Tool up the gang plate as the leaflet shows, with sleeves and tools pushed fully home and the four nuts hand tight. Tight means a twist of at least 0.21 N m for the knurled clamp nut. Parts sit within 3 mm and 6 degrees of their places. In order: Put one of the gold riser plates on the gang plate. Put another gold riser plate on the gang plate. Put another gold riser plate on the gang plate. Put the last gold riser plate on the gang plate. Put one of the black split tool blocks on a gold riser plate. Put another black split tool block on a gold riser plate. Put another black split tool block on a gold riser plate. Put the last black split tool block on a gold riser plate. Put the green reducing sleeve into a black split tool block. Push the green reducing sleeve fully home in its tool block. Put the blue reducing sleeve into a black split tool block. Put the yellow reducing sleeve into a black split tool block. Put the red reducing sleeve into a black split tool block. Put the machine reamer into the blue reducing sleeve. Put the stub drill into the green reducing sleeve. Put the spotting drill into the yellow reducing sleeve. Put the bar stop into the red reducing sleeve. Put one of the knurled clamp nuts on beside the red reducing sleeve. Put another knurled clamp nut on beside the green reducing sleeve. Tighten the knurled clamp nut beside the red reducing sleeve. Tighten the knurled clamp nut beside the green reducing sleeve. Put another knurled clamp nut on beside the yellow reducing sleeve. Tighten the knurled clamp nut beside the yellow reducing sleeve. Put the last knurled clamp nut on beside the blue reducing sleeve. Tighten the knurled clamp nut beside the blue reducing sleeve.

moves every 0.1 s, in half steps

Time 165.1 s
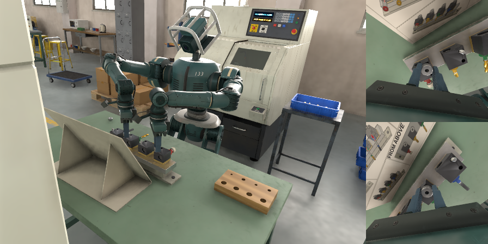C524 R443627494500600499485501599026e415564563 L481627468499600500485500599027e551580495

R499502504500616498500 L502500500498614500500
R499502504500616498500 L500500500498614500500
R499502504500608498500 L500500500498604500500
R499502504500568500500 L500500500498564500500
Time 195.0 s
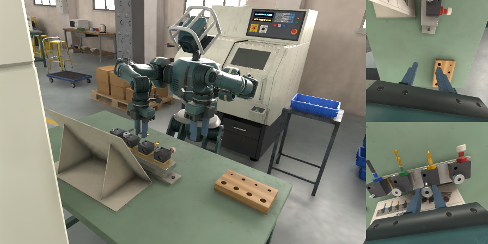C524 R461620481501600500581499441027e432567550 L519598441500600500571500571046e567566494

hold
hold
hold
R502512502
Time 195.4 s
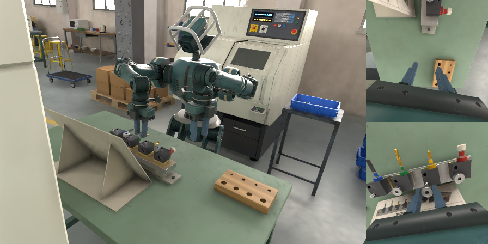C524 R461619481501600500581499441027e432567550 L519598441500600500571500571046e567566494

R501522504502502498500
R501522504
R500516500
R500516500
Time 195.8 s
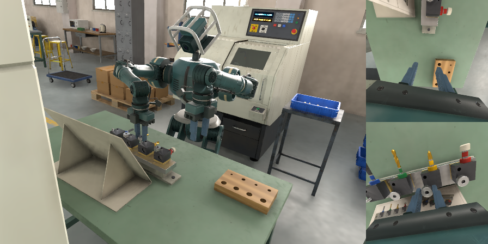C524 R461624481502600501580499440027e431569549 L519598441500600500571500571046e567566494

R500516500
R500510500
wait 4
R502500500
hold
R502498502
hold
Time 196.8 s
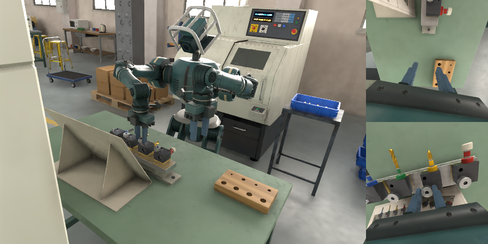C524 R461626481501600500580499440027e431570549 L519598441500600500571500571046e567566494

hold
R502502502
R502504502500508500500
R502506502500548500500
R502504502500590500500
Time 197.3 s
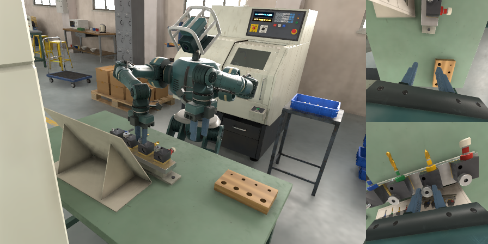C524 R461627481501600500570499428027e431570549 L519598441500600500571500571046e567566494

R504502503500610500500e504488501
R504502503502616498500
R504502503500616498500
R502502502500616500500
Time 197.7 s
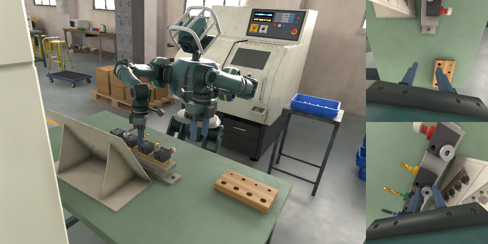C524 R461627481501600500503500400027e432567550 L519598441500600500571500571046e567566494

R502502502502618500500
R502502502502616500500e508484501
R502504502502614500500
R502504502502616500500
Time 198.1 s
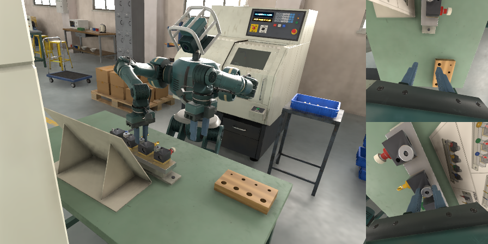C524 R461627481501600500418501443027e433565550 L519598441500600500571500571046e567566494

R502504502502616500500
R502504502502614500500
R500504502502616500500
R500504502502616500500
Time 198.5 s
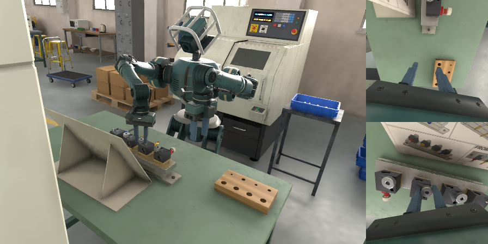C524 R461627481501600500404501527027e434562550 L519598441500600500571500571046e567566494

R500504502502616500500e509484504
R500504502502616500500
R497504504502616500500
R497504504502616500500
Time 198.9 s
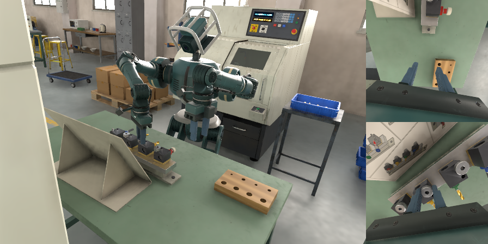C524 R461627481501600499460501592027e436559550 L519598441500600500571500571046e567566494

R497504504502616500500
R497504504502616500500e516482501
R497504504502614500500
R497504506502606500500
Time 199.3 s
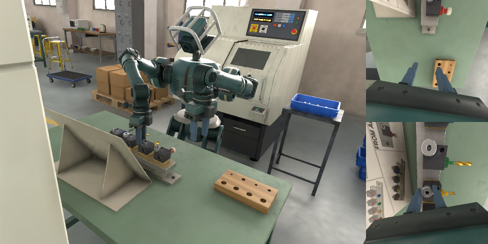C524 R461627481502600499545500589027e439555550 L519598441500600500571500571046e567566494

R497504506502566500500
R497504506502524500500
hold
hold
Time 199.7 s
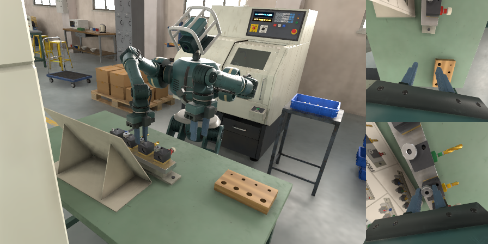C524 R462627481502600499570499572027e440554551 L519598441500600500571500571046e567566494

R497502506502450500515
R499502506502402500509
R500500502500388498500
R500498498500386498500
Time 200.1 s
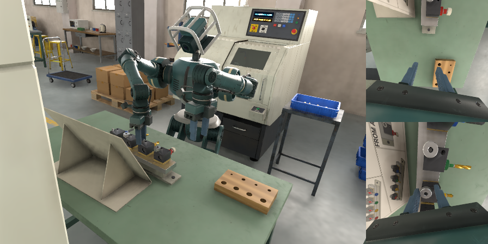C524 R461627482502600500519500598036e438556551 L519598441500600500571500571046e567566494

R500500498500386500500
R500500500498388500500
R502500500498388500500
R502500500500386500500e494510499
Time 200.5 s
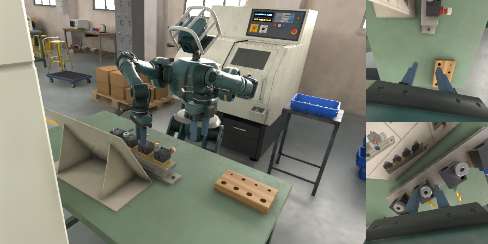C524 R461627481502600500438501579036e435560550 L519598441500600500571500571046e567566494

R500500500500386500500
R500500500500386500500
R500500500500386500500
R500500498500386498500
